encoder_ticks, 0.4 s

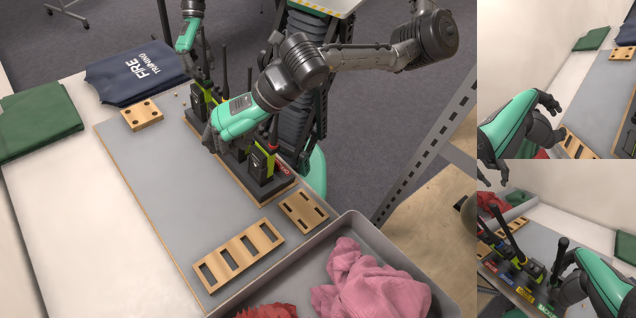R joints 9 53 -37 130 35 -63 70, 361 -101 231, -13 46 -88, 98 -8 -18, 26, tips 15 26 124, 24 66 125, 6 68 125, -10 41 62, -22 40 56. L joints 48 33 -35 79 64 -73 -23, 581 177 313, 0 -2 -100, -70 71 -1, 30, tips 15 -24 124, 24 -69 126, 7 -69 125, -10 -40 66, -22 -39 59. Torso joints 455. Base. Camera 888 441 786, -48 -39 -79, -63 78 0
2155,2649,1628,3523,2441,1332,2850,26,15,26,124,24,66,125,6,68,125,-10,41,62,-22,40,56,2597,2424,1653,2946,2780,1223,1788,30,15,-24,124,24,-69,126,7,-69,125,-10,-40,66,-22,-39,59,455,0,0,2048

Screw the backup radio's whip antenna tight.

2383,2607,1537,3278,2958,1287,2093,25,15,28,125,24,67,125,6,66,126,-10,40,66,-21,39,59,2597,2424,1653,2944,2781,1223,1787,30,15,-24,124,24,-70,126,6,-69,125,-10,-40,65,-21,-39,59,455,0,0,2048
